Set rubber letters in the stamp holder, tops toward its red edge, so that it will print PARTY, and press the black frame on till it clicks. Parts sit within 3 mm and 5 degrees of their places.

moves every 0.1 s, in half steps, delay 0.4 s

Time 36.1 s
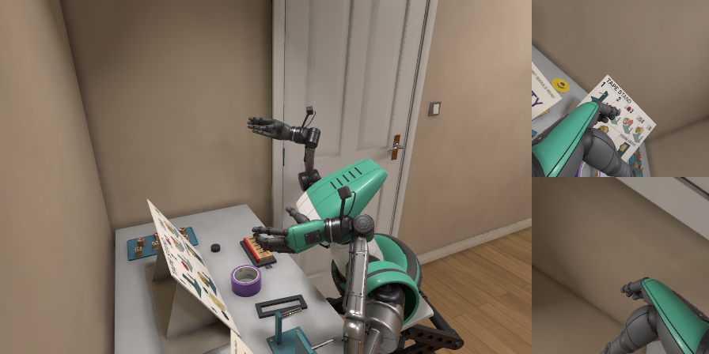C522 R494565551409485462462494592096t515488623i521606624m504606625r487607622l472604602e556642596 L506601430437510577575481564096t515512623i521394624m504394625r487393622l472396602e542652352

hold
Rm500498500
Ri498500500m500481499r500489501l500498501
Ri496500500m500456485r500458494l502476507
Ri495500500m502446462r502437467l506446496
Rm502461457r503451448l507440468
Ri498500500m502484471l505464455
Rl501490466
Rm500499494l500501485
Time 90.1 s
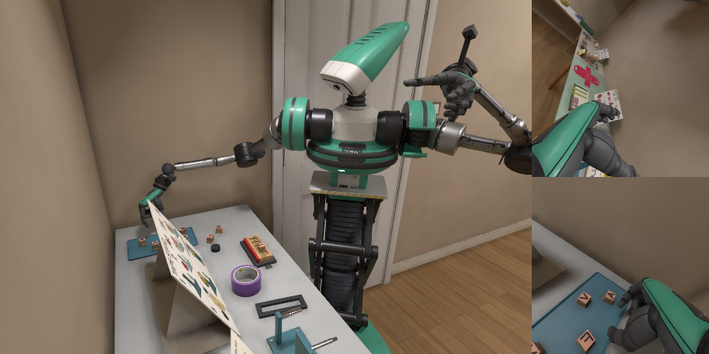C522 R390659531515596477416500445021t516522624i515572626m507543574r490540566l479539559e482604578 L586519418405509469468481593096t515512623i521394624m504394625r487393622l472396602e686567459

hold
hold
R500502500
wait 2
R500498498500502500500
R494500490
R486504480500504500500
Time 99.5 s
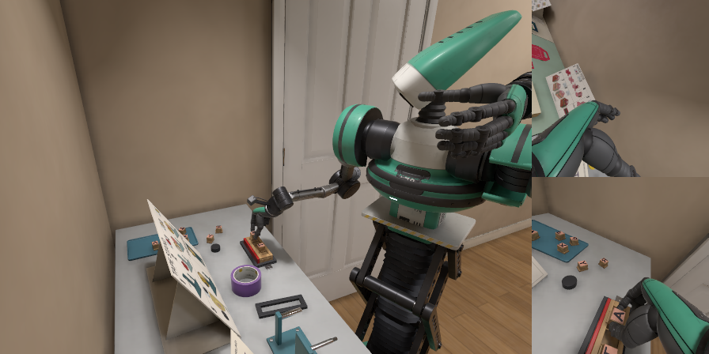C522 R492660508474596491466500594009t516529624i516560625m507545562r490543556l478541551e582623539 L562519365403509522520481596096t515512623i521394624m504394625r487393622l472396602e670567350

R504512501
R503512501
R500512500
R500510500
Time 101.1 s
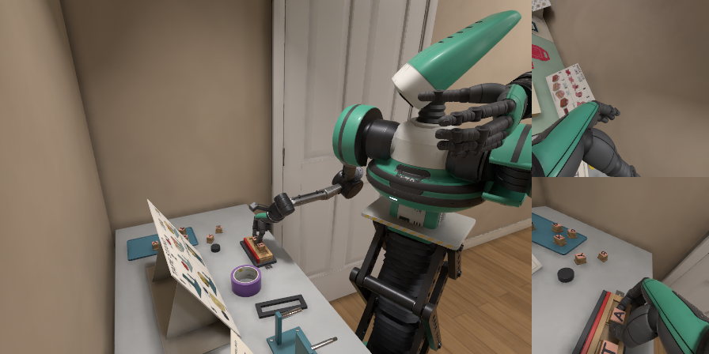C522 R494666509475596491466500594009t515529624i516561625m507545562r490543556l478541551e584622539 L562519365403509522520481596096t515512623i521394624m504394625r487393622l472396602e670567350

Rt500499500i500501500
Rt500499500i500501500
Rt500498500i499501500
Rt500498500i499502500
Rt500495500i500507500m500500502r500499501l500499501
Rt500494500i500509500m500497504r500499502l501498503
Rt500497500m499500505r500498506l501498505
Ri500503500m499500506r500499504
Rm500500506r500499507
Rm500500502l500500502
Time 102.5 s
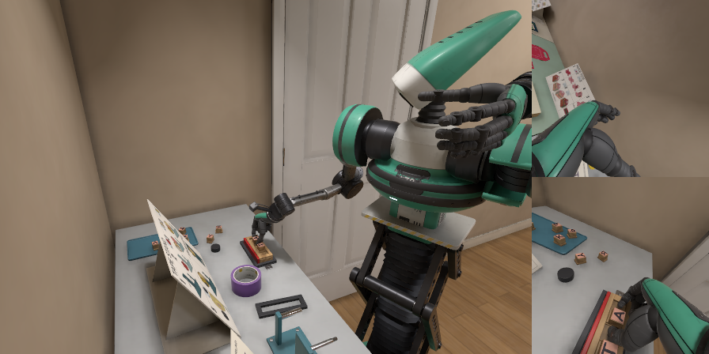C522 R494666509475596491466500594021t515522624i515572626m506543571r490541564l479539556e584622539 L562519365403509522520481596096t515512623i521394624m504394625r487393622l472396602e670567350

R449452518497522511500m500500502
R426470525496534520500e444524469
R411488530496542526500e435524459
R404502530498546528500e431522452
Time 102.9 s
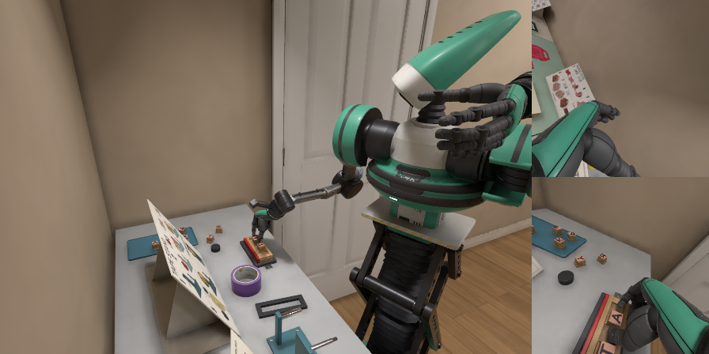C522 R493660509474596491467500595021t515522624i515572626m506543573r490540566l478539558e582623538 L562519365403509522520481596096t515512623i521394624m504394625r487393622l472396602e670567350

R408510528499544525500e430518448
R420516525501540523500e435512453
R433518521502532520500
R452520513504520513500
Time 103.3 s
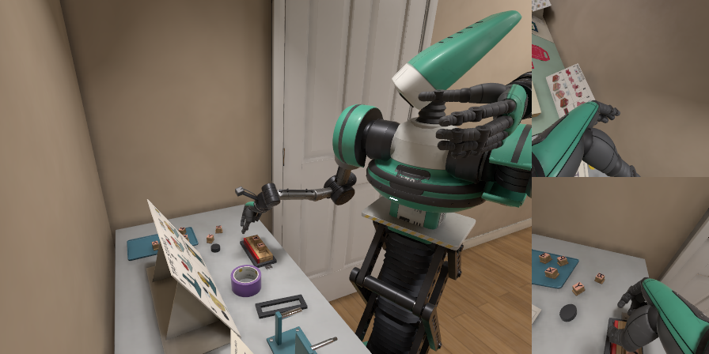C522 R476655515458591497493500600021t515522624i515572626m506543574r490540566l478539560e570628530 L562519365403509522520481596096t515512623i521394624m504394625r487393622l472396602e670567350

R469520509502512508500
R485512505
R497504503
hold
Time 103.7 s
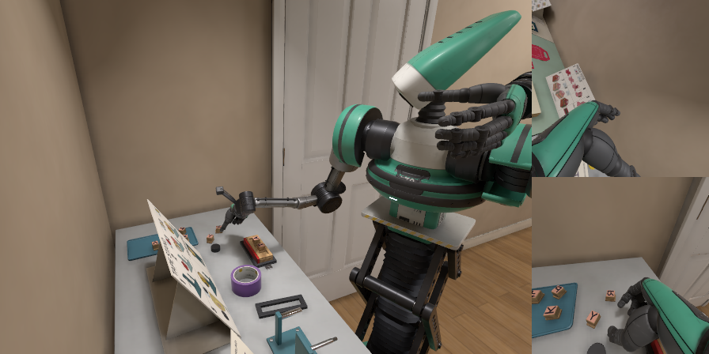C522 R459658520446583510519500598021t515522624i515572626m506543574r490540566l478539560e558630521 L562519365403509522520481596096t515512623i521394624m504394625r487393622l472396602e670567350

R502500499
R497500499
R490504501
R478510505
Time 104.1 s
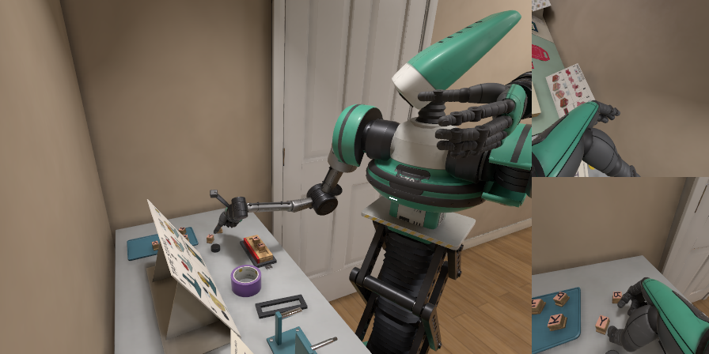C522 R457660521444582513523500597021t515522624i515572626m506543574r490540566l478539560e556630520 L562519365403509522520481596096t515512623i521394624m504394625r487393622l472396602e670567350

R469518508
R467528508
R473534506
R480538504501498502500
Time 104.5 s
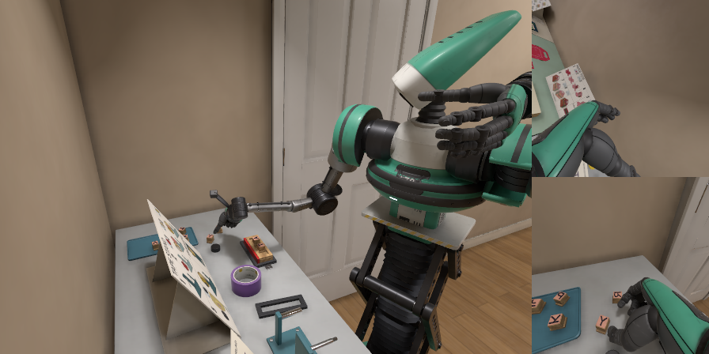C522 R455661521444582513523500597021t515522624i515572626m506543574r490540566l478539560e555630519 L562519365403509522520481596096t515512623i521394624m504394625r487393622l472396602e670567350

R488532502
R496522501
R500510500
R502504499
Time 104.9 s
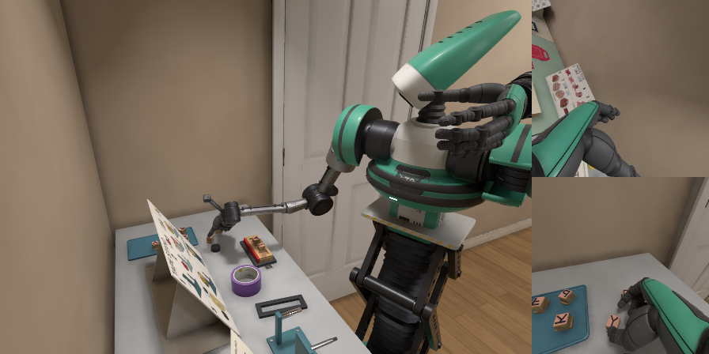C522 R449667523444582513523500597021t515522624i515572626m506543574r490540566l478539560e550629517 L562519365403509522520481596096t515512623i521394624m504394625r487393622l472396602e670567350

hold
hold
Rt500502500i500497500
Rt500505500i500495500
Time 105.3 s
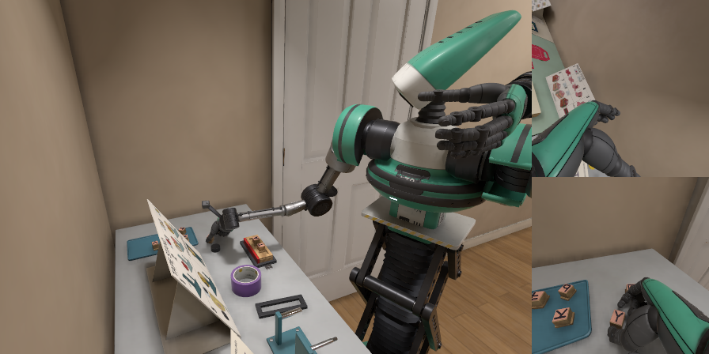C522 R448672523444582513522500598021t515522624i515572626m506543574r490540566l478539560e550629517 L562519365403509522520481596096t515512623i521394624m504394625r487393622l472396602e670567350

Ri500495500
Rt500504500i500494500
Rt500504500i500494500
Rt500504500i500494500
Rt499500500i500498499
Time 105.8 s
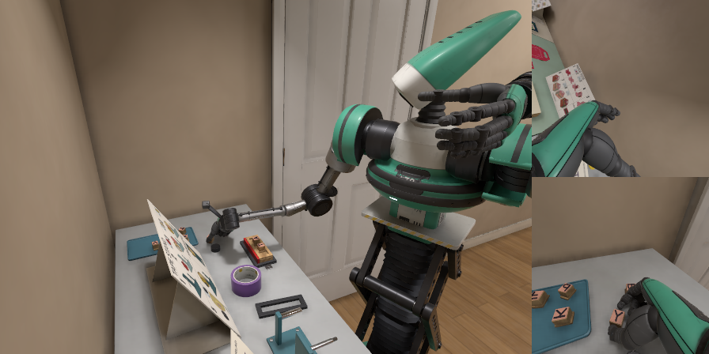C522 R448672523444582513522500598015t515526624i515568626m506543574r490540566l478539560e550629517 L562519365403509522520481596096t515512623i521394624m504394625r487393622l472396602e670567350

R498500501t500506498i501492497m500500499r500500499l501500499
Rt501513496i502486495m500500497r500500497l501500497
Rt502518495i503484495
Rm500500497r500500497l501500497
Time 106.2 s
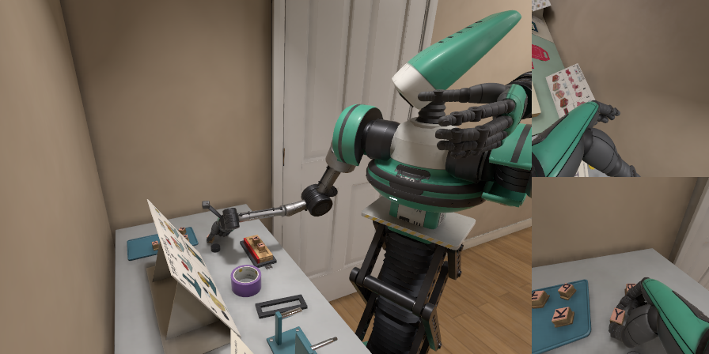C522 R448672523444582513522500598011t515527625i515564626m506543574r490540566l478539560e550629517 L562519365403509522520481596096t515512623i521394624m504394625r487393622l472396602e670567350

Rm500500497r500500497
Rm500500497l501501498
Rm500500497r499500497l500500498
hold
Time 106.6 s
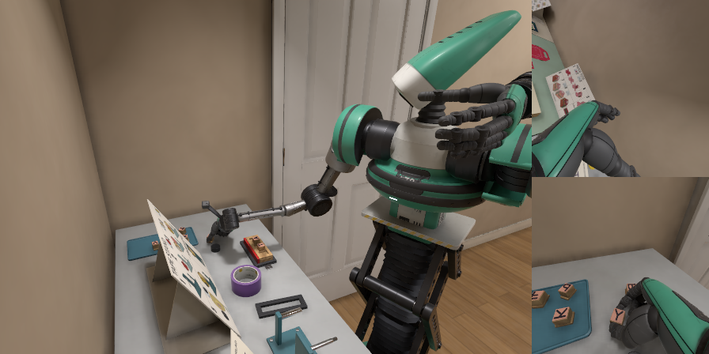C522 R448672523444582513522500598009t515529624i516562625m507543571r491540562l479539556e550629517 L562519365403509522520481596096t515512623i521394624m504394625r487393622l472396602e670567350

Rm500500497r500501497l500500498
R500494500
R502476499m500500497r500501498l500501498e497496509
R504454499500498500500e499496517
R513440496500486500500
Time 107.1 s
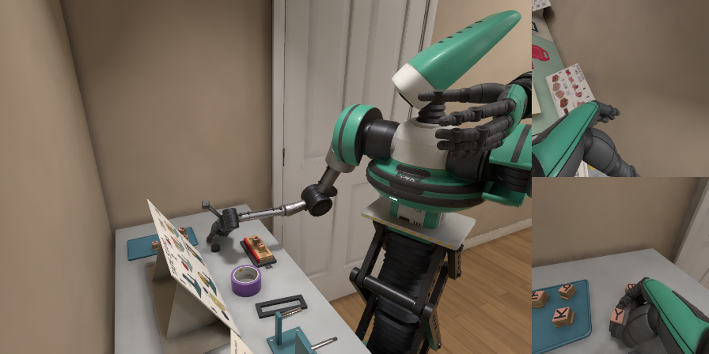C522 R448672523444582513522500598009t515529624i516562625m507544567r490540559l479539553e550629517 L562519365403509522520481596096t515512623i521394624m504394625r487393622l472396602e670567350

R523440493500470500500t502516495m500501499r499501499l500501499
R532454490500456500500
R536472489500448500500
R538482488500444500500e571476572
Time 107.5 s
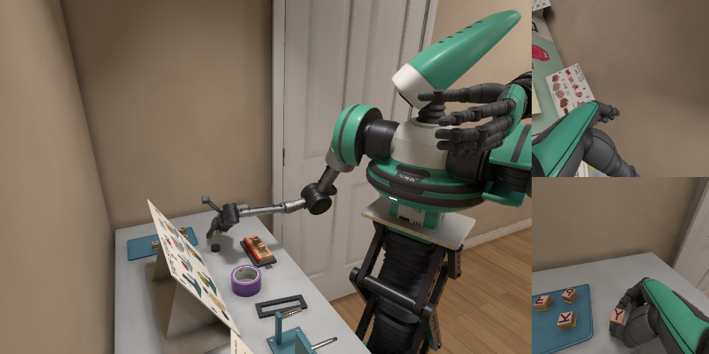C522 R449663523443582510518500598009t515529624i516562625m507544564r490541557l479540551e552629520 L562520365403509522520481596096t515512623i521394624m504394625r487393622l472396602e669567350

R538486486500444500500e569466573
R538488486500444500500e566460570
R538490486500444500500e561452567
R539492484500444500500e554444567
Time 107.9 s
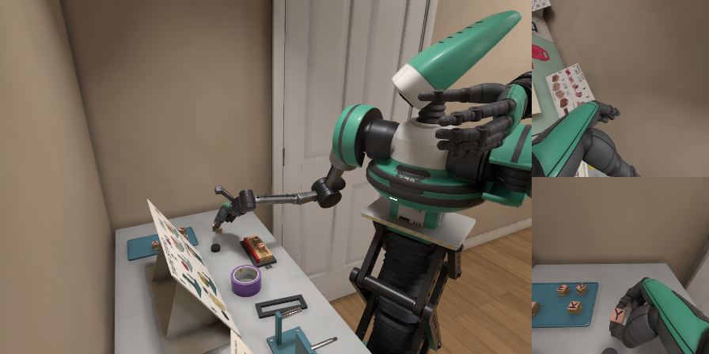C522 R456656519444582490482500598010t515529624i516563625m507545563r490542556l478541551e565626534 L562519365403509522520481596096t515512623i521394624m504394625r487393622l472396602e669567350

R539492484498444501500e547436565
R537494484498444501500e537430564
R537496484498442501500e529430554
R536498482500442500500e524436543
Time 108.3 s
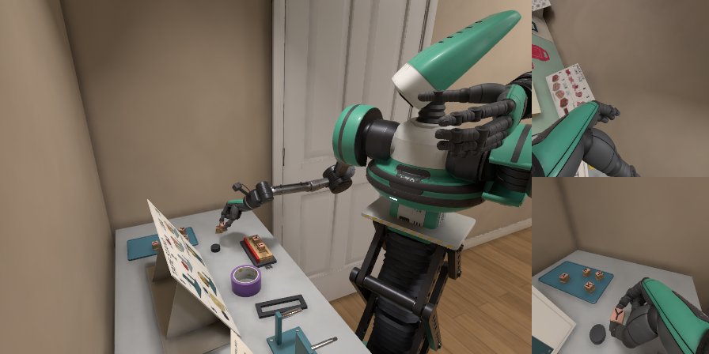C522 R465654515453582469444500583010t515529624i516563625m507545563r490542556l478541551e578616548 L562519365403509522520481596096t515512623i521394624m504394625r487393622l472396602e670567350

R535498483500444500500e512438538
R535500485500444500500e495426544
R535500485500444500500e485426540
R535500485500444500500t503516495r500501500l500501500e488454523
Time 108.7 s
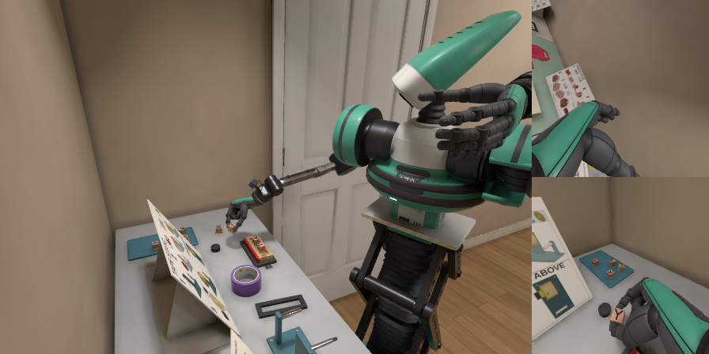C522 R474653511470582452415500553010t515529624i516563625m507545563r490542556l478541551e585602559 L562519365403509522520481596096t515512623i521394624m504394625r487393622l472396602e670567350

R533502484500446500500e492482509
R531502484498446501500e492498502
R532504482498446501500e494518494
R532504482498450501500e502542480
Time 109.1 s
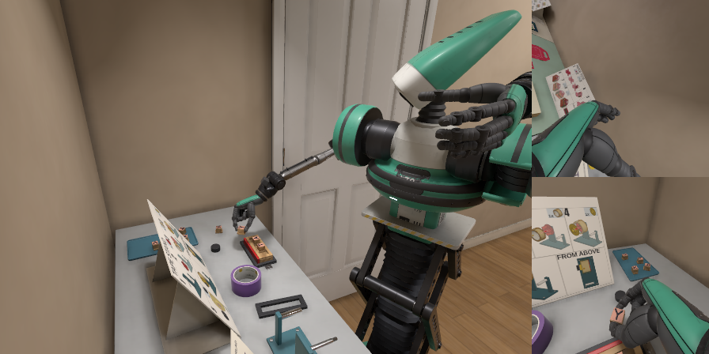C522 R482653507492582444401501515010t516529624i516563625m507545563r490542556l478541551e584590566 L562519365403509522520481596096t515512623i521394624m504394625r487393622l472396602e670567350

R532504482500456500500e508554472
R531506484500468500500e512548471
R527510485499482498500e515538474
R518508490499492498500e512524484
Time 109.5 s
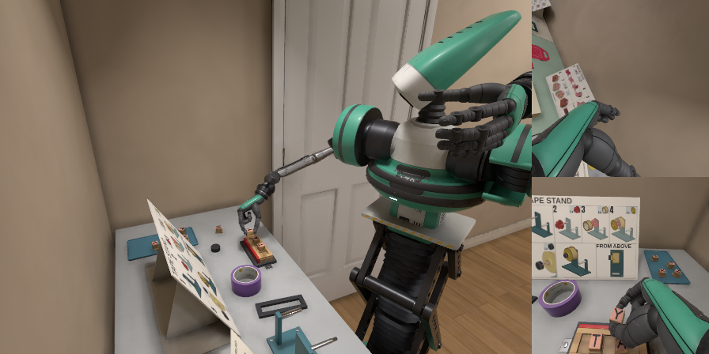C522 R490654503513582444403500477010t517529624i516563625m507545563r490543556l478542551e583593565 L562520365403509522520481596096t515512623i521394624m504394625r487393622l472396602e669567350

hold
hold
hold
hold
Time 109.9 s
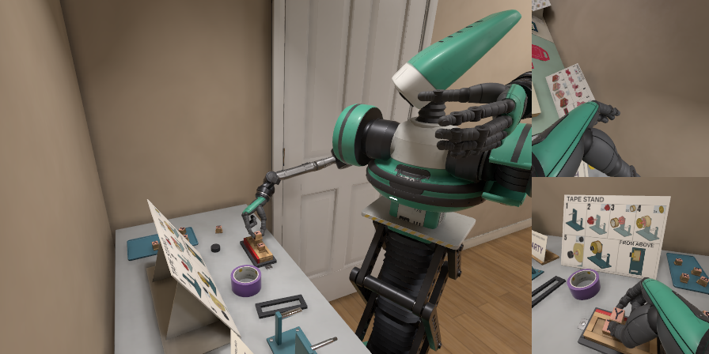C522 R496656500522582447407500462010t517529624i516563625m507545563r490543556l478542551e586601560 L562519365403509522520481596096t515512623i521394624m504394625r487393622l472396602e670567350

R503502497
R506502492e505506494
R505500490e508510491
R505500490e507512489
R505500490501498502500e505512490
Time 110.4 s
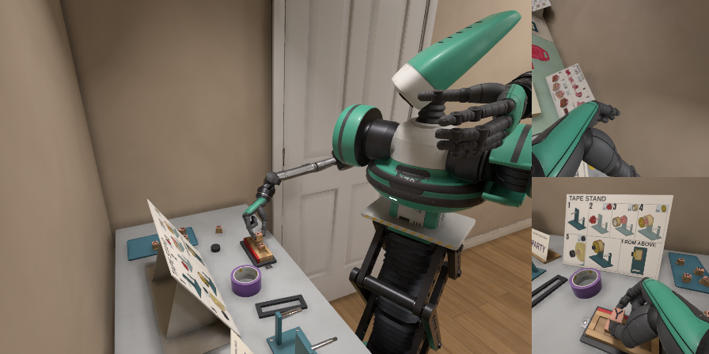C522 R496656500522582447408500462010t517529624i516563625m507545563r490543556l478542551e586601560 L562519365403509522520481596096t515512623i521394624m504394625r487393622l472396602e669567350

R505502490e506510492
R505502490e506510492
R505502490e506510492
R505502490e506510492
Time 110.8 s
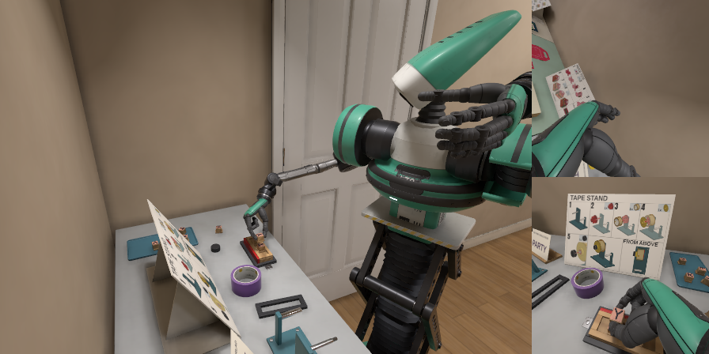C522 R497656498522582447408500462010t517529624i516563625m507545563r490543556l478542551e588604558 L562519365403509522520481596096t515512623i521394624m504394625r487393622l472396602e670567350

R505500488e507510489
R505500490e507510489
R506504492e507510489
R506508492e507512487
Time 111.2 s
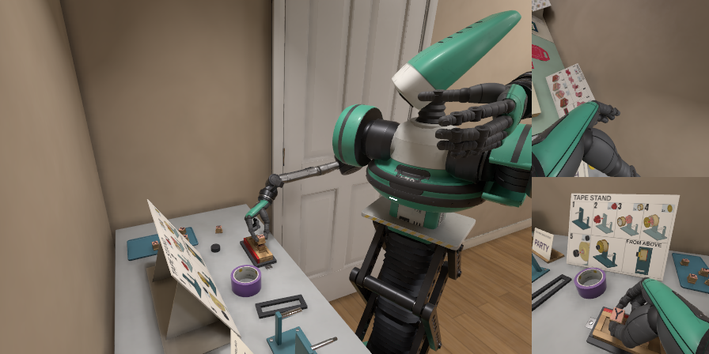C522 R498657496522582447408500461010t517529624i516563625m507545563r490543556l478542551e589606556 L562519365403509522520481596096t515512623i521394624m504394625r487393622l472396602e669567349

R504508492501500502500e505510488
R504508492e504506492
R504506492e501506496
R504506492
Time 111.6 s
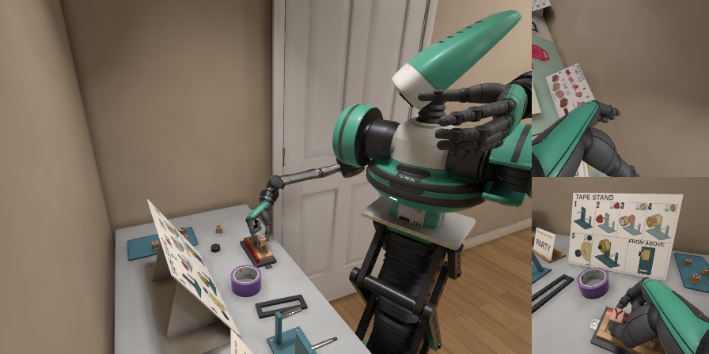C522 R499657494522582447408500461010t517529624i516563625m507545563r490543556l478542551e590608553 L562520365403509522520481596096t515512623i521394624m504394625r487393622l472396602e670567350

R501510496
R500510500
R501512502
R500512500
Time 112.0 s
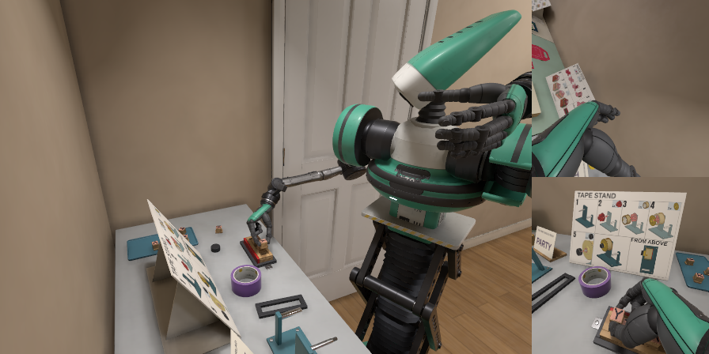C522 R500659492521582447408499461010t517529624i516563625m507545563r490543556l478542551e591609552 L562520365403509522520481596096t515512623i521394624m504394625r487393622l472396602e669567350

R500510500
R500510500
R500512500
R500512500
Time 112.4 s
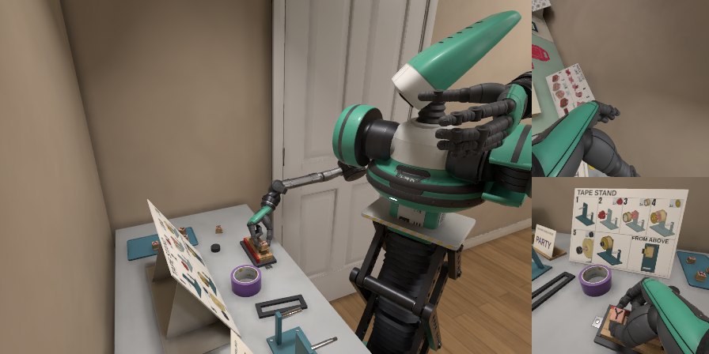C522 R500661492521582447408499461010t517529624i516563625m507545563r490543556l478542551e591610551 L562519365403509522520481596096t515512623i521394624m504394625r487393622l472396602e669567349

R500510500
R500510500
R500510500
R500510500
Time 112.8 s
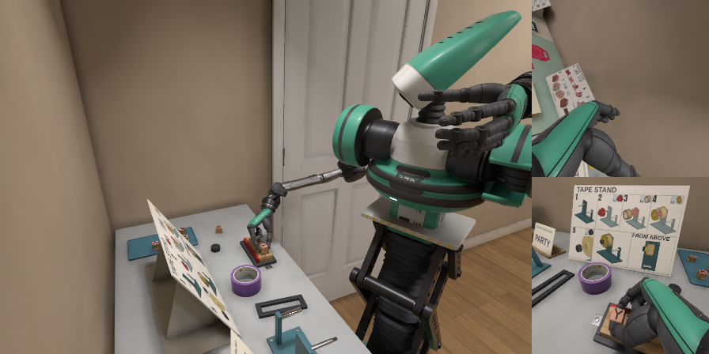C522 R500664492521582447408499461010t517529624i516563625m507545563r490543556l478542551e591611551 L562519365403509522520481596096t515512623i521394624m504394625r487393622l472396602e669567349

R500510500
R500500500
hold
hold
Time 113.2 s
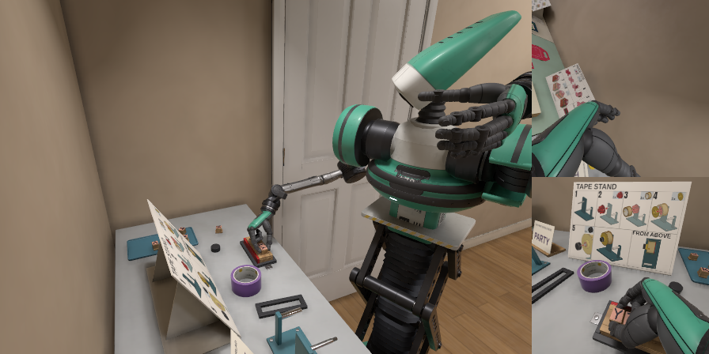C522 R500666492521582447408499461010t517529624i516563625m507545563r490543556l478542551e591611550 L562519365403509522520481596096t515512623i521394624m504394625r487393622l472396602e669567350

R500500500
hold
hold
Rt500513496i501486495
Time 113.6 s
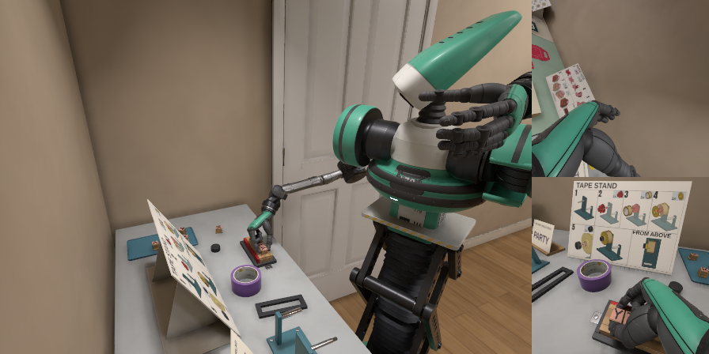C522 R500666492521583448408499461009t517529624i516563625m507545563r490543556l478542551e591611550 L562519365403509522520481596096t515512623i521394624m504394625r487393622l472396602e669567350

Rt500505499i500494499
Rt500499500i501500500
Ri501501500
Rt500499500i500502500
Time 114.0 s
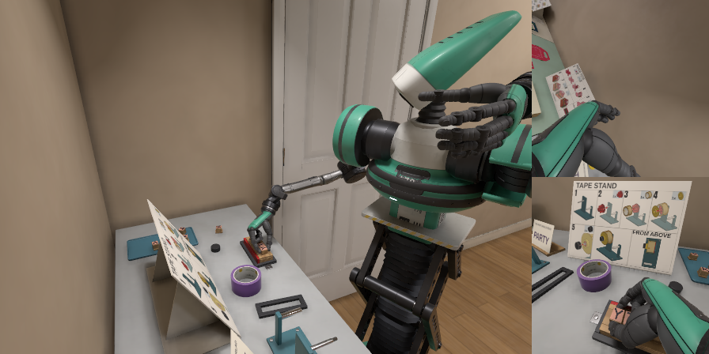C522 R500666492521582448408499461010t517529624i516563625m507545563r490543556l478542551e591611550 L562519365403509522520481596096t515512623i521394624m504394625r487393622l472396602e669567350

Rt500498500i500502500
Rt500496500i500505500m500500501
Rt499494500i499506500m500499505r500500503l500500503
Rt499496500m500498507r500499504l501497506
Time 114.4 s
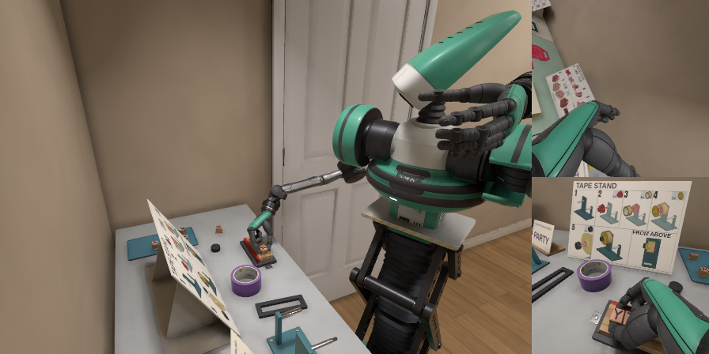C522 R500666492521582447408499461013t517527624i516565626m507545563r490543556l478542551e591611550 L562519365403509522520481596096t515512623i521394624m504394625r487393622l472396602e669567349

Rm500499507r500498507l501497509
Rm500500505l500499506
Rt499500500m500501504r500500503l500499505
R500498500r500500502l500500504
R500480500l501500504
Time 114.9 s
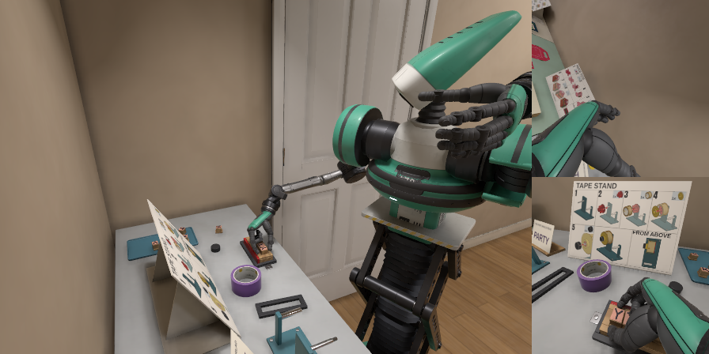C522 R500666492521583448408499461020t516522624i515571626m507543569r490542560l478540555e591611550 L562519365403509522520481596096t515512623i521394624m504394625r487393622l472396602e669567350

R499458503l501500501
R482446522r500499501l500500499
R459448550499504498500l500500498
R438460576497510499500l500500498
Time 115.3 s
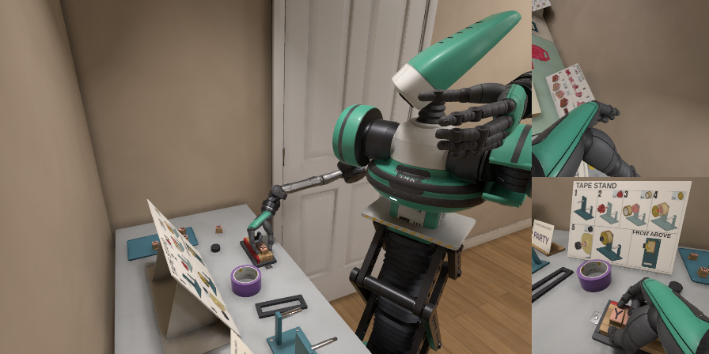C522 R500666492521582447408499461021t515522624i515572626m507544574r490541565l478539562e591611551 L562519365403509522520481596096t515512623i521394624m504394625r487393622l472396602e669567349

R423478591497514499500
R417490599497516499500l500500499
R417496599497516499500
R419502598498516501500
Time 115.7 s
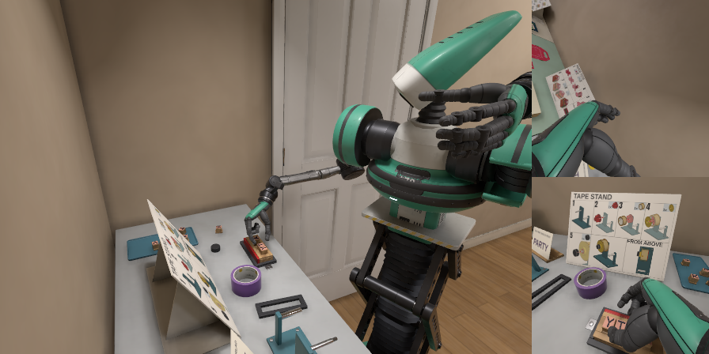C522 R495655499520582447407499463021t515522624i515572626m507544574r490540566l479539561e587609554 L563519365403509522520481596096t515512623i521394624m504394625r487393622l472396602e669567350

R419506598498516501500
R419510598499518498500e426490504
R419514598499518498500e419484502
R427520589500514500500
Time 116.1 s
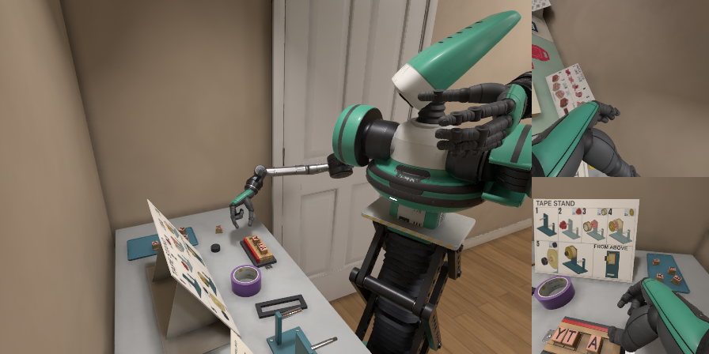C522 R477653519515581443403500474021t515522624i515572626m507544574r490540566l478539560e574609555 L562519365403509522520481596096t515512623i521394624m504394625r487393622l472396602e669567350

R437526574500512500500
R455528552
R473526534503504501500
R488518516
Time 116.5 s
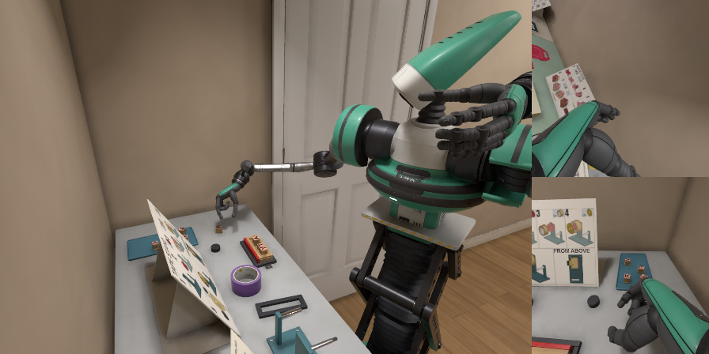C522 R460655540509579440401500485021t515522624i515572626m507544574r490540566l478539560e557607555 L562519365403509522520481596096t515512623i521394624m504394625r487393622l472396602e669567350

R497508505
hold
hold
R503504489
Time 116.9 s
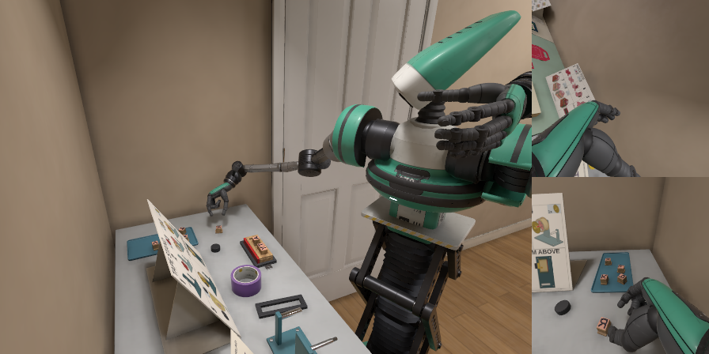C522 R451661550506579439401500490021t515522624i515572626m507544574r490540566l478539560e547605552 L562519365403509522520481596096t515512623i521394624m504394625r487393622l472396602e669567350

R504508478
R506518467502500499500
R509526462
R508534466
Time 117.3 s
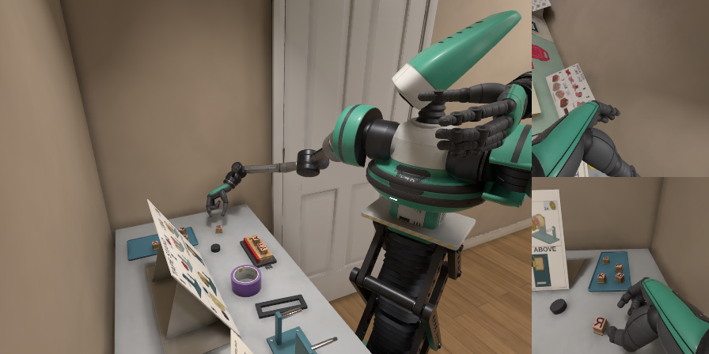C522 R451661550506579440401500490021t515522624i515572626m507544574r490540566l478539560e547606552 L562519365403509522520481596096t515512623i521394624m504394625r487393622l472396602e669567350

R505538475
R502534487
R501524496
R501512497
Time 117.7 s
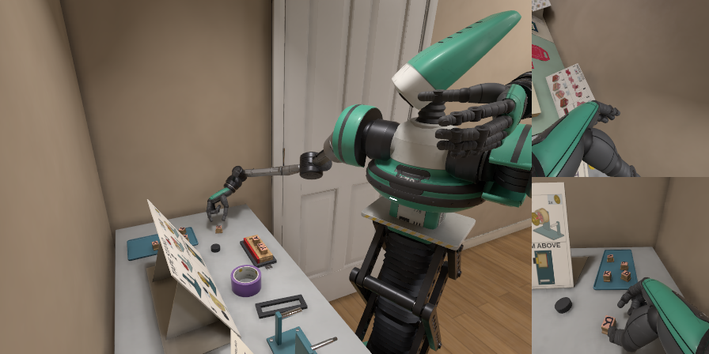C522 R453666543506580440401500490021t515522624i515572626m507544574r490540566l478539560e551609550 L562519365403509522520481596096t515512623i521394624m504394625r487393622l472396602e669567350

hold
hold
hold
R499498503t500502500i500496499
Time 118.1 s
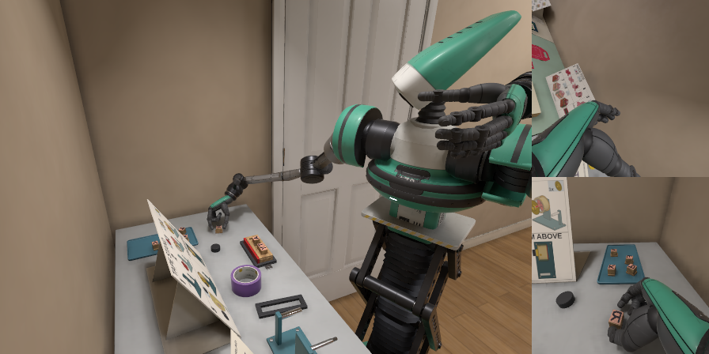C522 R453672541506580440401500490021t515522624i515572626m507544574r490540566l478539560e550611548 L562519365403509522520481596096t515512623i521394624m504394625r487393622l472396602e669567350

Rt500505500i500493499
Ri500495500
R500498500t500504500i500496500
Rt500503500i500496500
Rt500504500i500495500
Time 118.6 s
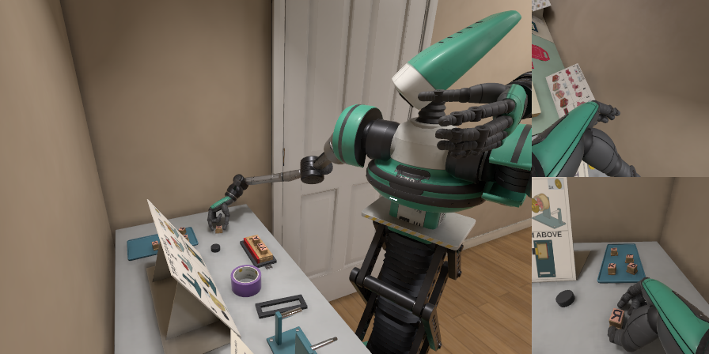C522 R453672541506580440401500490019t515523624i515569625m507544574r490540566l478539560e550611548 L562519365403509522520481596096t515512623i521394624m504394625r487393622l472396602e669567350

Rt500499500i499500500
R500496500t501506498i501495498m499500499r500500499l501500499
R500478500t501512497i502488496m500500497r500500497l501500497
R503454497t501517495i502484495
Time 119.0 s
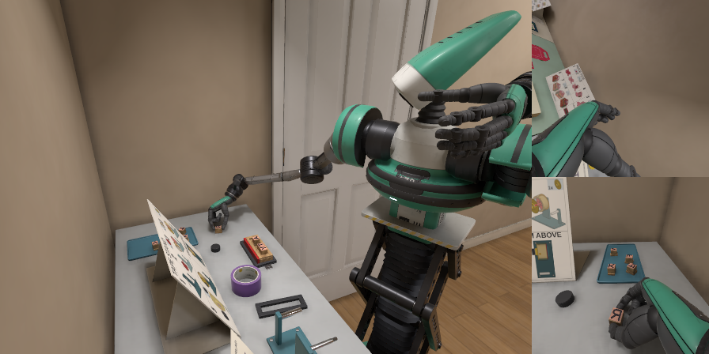C522 R453672541506580440401500490012t515527624i515564625m507544574r490540566l478539560e550611548 L562519365403509522520481596096t515512623i521394624m504394625r487393622l472396602e669567350

R516436485500498500500i502485495m500500497r500500497l501500497e539484530
R534430468500494500500t501517495m500500497r500500497l501501497
R559442446500486500500i503485495m500500497
R577458430500482500500m500500497r500500497l500500498
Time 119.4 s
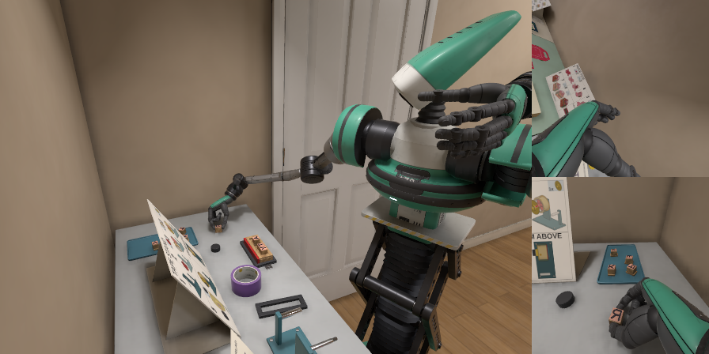C522 R453669541506580440401500490010t515528624i516563625m506544572r490540564l479539558e552610550 L562519365403509522520481596096t515512623i521394624m504394625r487393622l472396602e669567350

R587476421499480498500m500500497l500500498
R590486418497480499500t502516496m500500497r500501497l500500498e571500505
R590496418497480499500
R588502420497480499500m500500497l500501498
